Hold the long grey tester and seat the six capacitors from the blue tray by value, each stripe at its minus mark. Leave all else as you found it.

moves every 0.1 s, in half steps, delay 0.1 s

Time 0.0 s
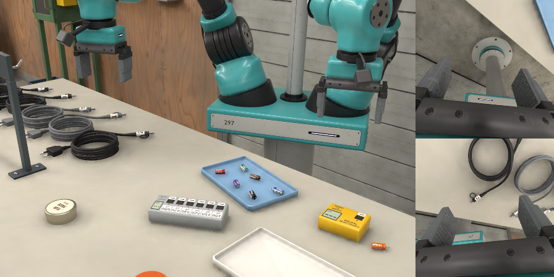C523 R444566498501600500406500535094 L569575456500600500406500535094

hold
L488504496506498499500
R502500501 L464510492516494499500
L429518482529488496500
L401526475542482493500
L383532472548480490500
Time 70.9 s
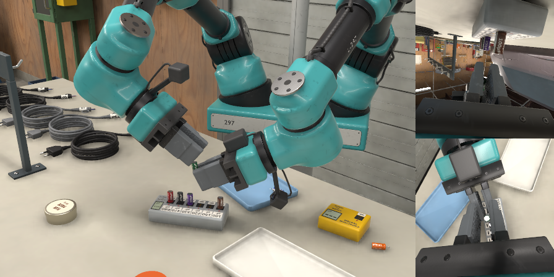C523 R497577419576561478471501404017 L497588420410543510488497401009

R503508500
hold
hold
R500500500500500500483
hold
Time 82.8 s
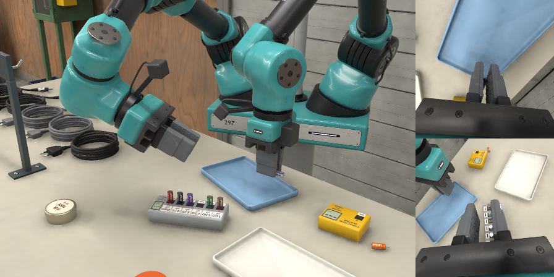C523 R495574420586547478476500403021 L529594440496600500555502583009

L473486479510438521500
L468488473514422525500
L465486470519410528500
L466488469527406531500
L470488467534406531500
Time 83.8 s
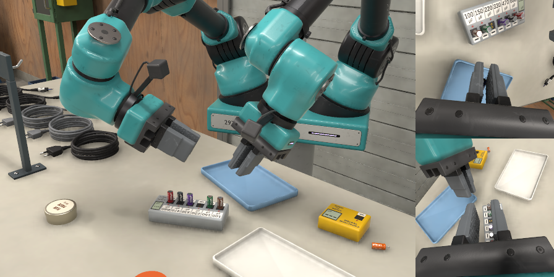C523 R495574420586547478476499403021 L513588425445583505427449546009

L477502481565424529500
L474502484571426528500
L472502488577432527500
L471504489581438527500
L470504491582442526500
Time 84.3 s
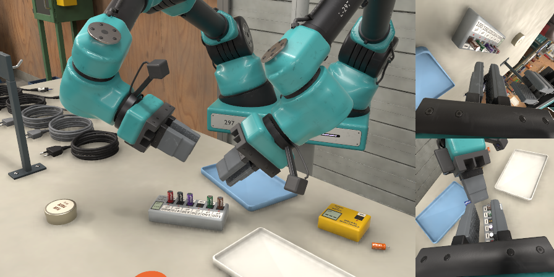C523 R495574420586547478476500403021 L506588421422562507442433453009

L469504495580450524500
L470502498577458522500
L476500500567468520500
L480498501555476516500
L483500500539484510500
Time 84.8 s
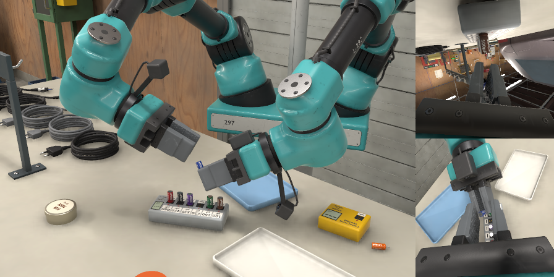C523 R495574420586547478476499403021 L498589420408539508483479404009

L488500499524492507500
L496500499512496504500
hold
L499500502
L500500500500500500500
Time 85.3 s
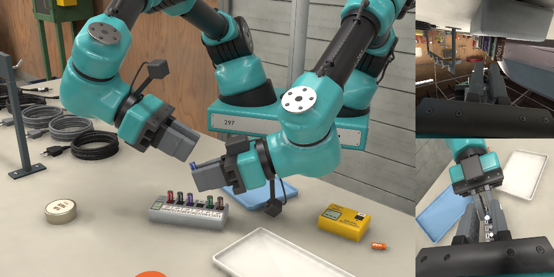C523 R495574420586547478476500403021 L496588419406534508489494401009

hold
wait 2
R503504500500498500496
R503508500498494499500
R504512501497492498500
R504514501496492499500
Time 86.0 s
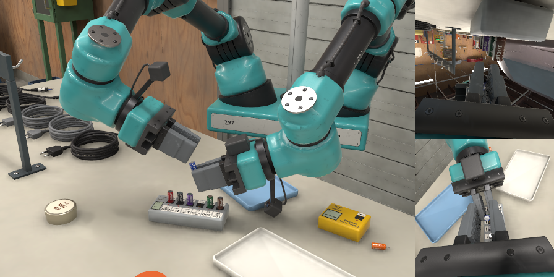C523 R495576420587546481479499402017 L496589419406534508489494401009

R506512499
R506512499500498500500
R503508500
R501504498500500500483
R500500500
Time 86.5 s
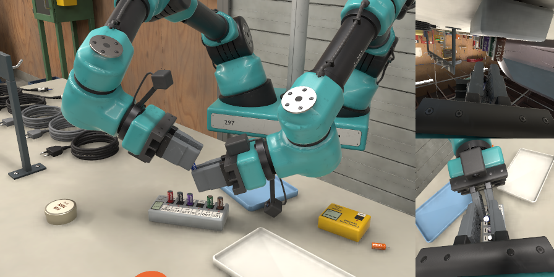C523 R496578420587546482481497402016 L496588419406534508489494401009

hold
hold
L500500500500500500513
hold
hold
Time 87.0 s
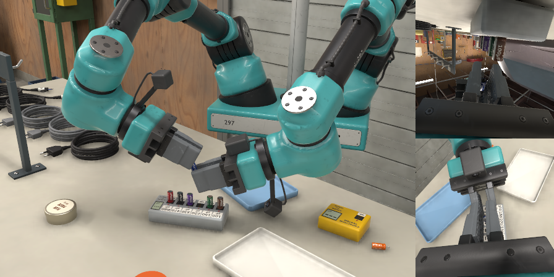C523 R496578420587546482481497402008 L496588419406534508489494401022

hold
L502500501500500500540
L507500500500500500540
L514498498500500500537
L518502495500502493500
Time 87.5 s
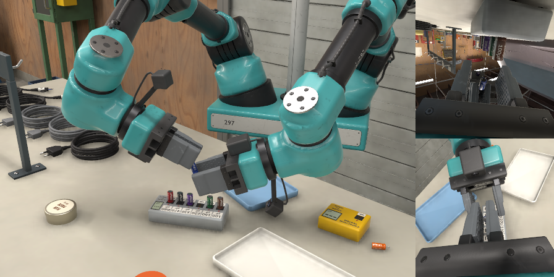C523 R496578420587546482481497402008 L497588419406534508489494401049

L519506494500504483500
L517512493498508472500
L514516490496510463500
L511518488498510462500
L510518490498510462500
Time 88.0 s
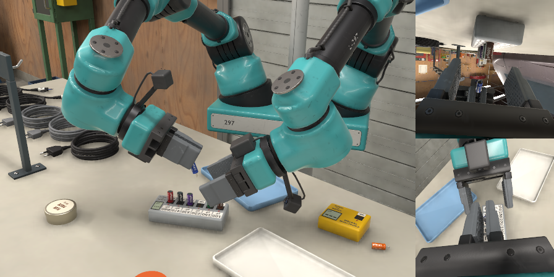C523 R496578420587546482481497402008 L502592417419557514481497402068

L509516491498510467500
L503512495500508476500
hold
L500502500498500496500
hold
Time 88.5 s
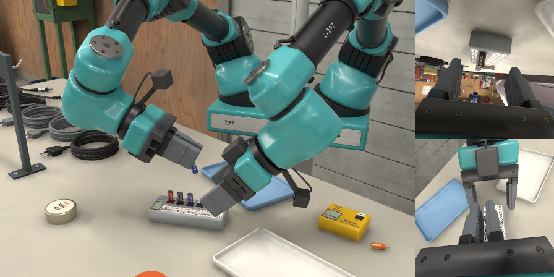C523 R496578420587546482481497402008 L503594416431571518475500403068

hold
R504508498503502509500 L500508500
R509516497507504522500 L500518500
R512526496510506531500 L500526500
R512532496511506537500 L498526499500500500494
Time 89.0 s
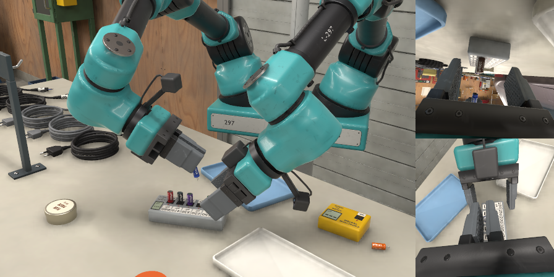C523 R498582419579558482479499402008 L503598416432571517475500403068

R512538496509506536500 L498524499
R511540495507506529500 L500518500500502500473
R505534496504504515500
R503524500
R500514500502500501500
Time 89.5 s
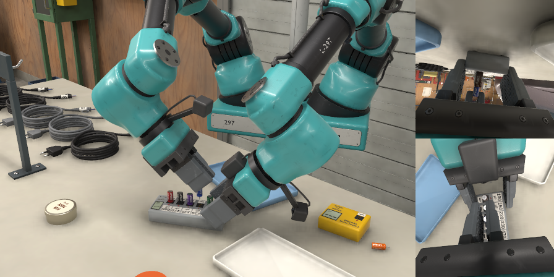C523 R500591419565574484475500403008 L503601416432571518474500403055

R500508500
hold
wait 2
R500502500
R500504500499500502500
hold
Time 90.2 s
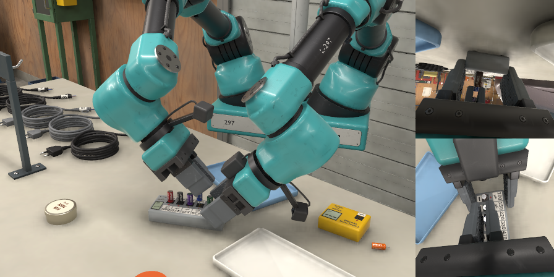C523 R500592419565574484475501403008 L503601416432571518474500403054

R502502501
R502504501
R500504500
R500508500
R500510500
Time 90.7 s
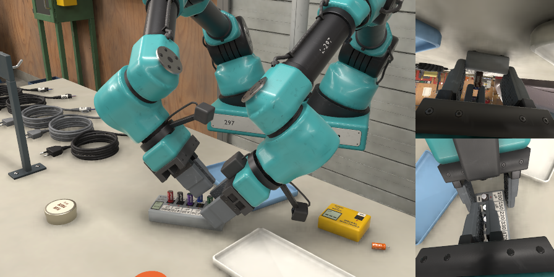C523 R500593419565574484475500403008 L503601416432571518474500403054

hold
hold
R500510500500500500500
R500512500
R500514500
R500516500
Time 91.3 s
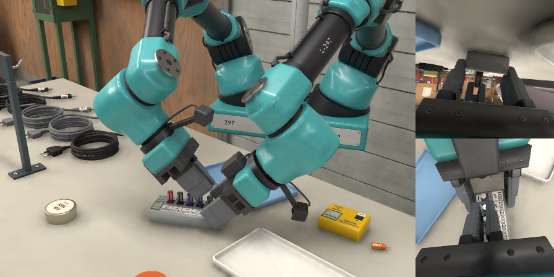C523 R500594419565574483475500403008 L503601416432571518474500403054

R502516501
R502512501
hold
hold
R500508500
R500506500500500500510 L500502500500498500513
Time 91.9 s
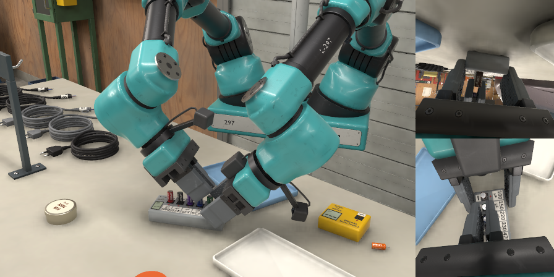C523 R500595419565574483475500403008 L503601416432571518474500403054

hold
L500500500500500500500
R501498498
R500496500 L500498500
R500486500 L500484500
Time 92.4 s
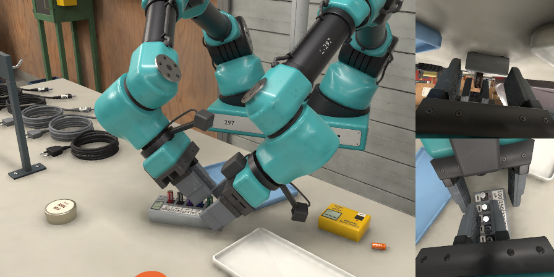C523 R500595419565574483475500403018 L503601416432571518475500403067

R499476502 L503466500
R492464504500500503500 L512446501499500494500
R478456511503500507540 L527436504498500489527
R454454524504500512540 L556432507494500481500
R430462537505500518540 L582438511493500471500
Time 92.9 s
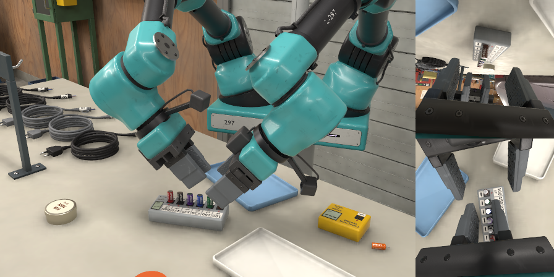C523 R495586422561578484475500403032 L510587416438577516475500403080

R413466544507500522540 L594444512492500465500
R406468547507500525540 L597448512491500464500
R406470547507500525540 L590454511491500467500
R407468550507500525535 L578460511492500470500
R412470546506500523500 L550476506495500479500
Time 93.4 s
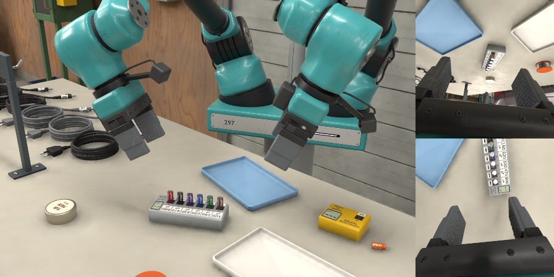C523 R470577434543590489475500403077 L534574420463592509475500403094

R417474542506500523500 L522488503
R441482529505500518500
R466488518503500509500
hold
R496500502
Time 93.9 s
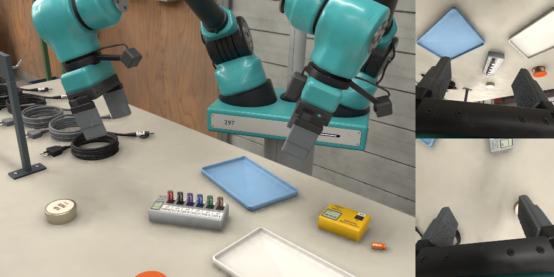C523 R457572441532595492475500403094 L537572420466594509475500403094

hold
hold
hold
hold
hold
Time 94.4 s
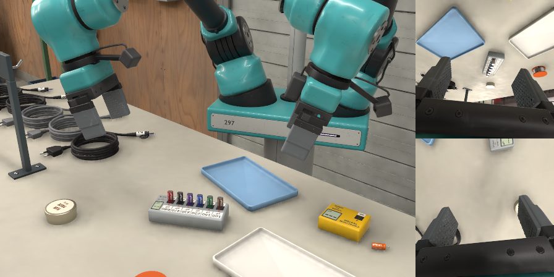C523 R457572441532595492475500403094 L537572420466594509475500403094

hold
hold
hold
hold
hold
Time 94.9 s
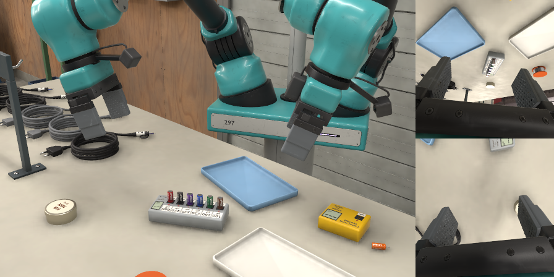C523 R457572441532595492475500403094 L537572420466594509475500403094

done
